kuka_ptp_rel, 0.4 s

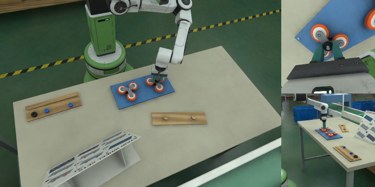R joints -86 83 112 119 -73 -75 170, 626 152 61, 0 0 -100, -45 -89 0, 31. Torso joints 460. Base. Camera 1209 -295 1041, -45 27 -85, 39 92 8

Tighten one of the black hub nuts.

GRIP(46.0)
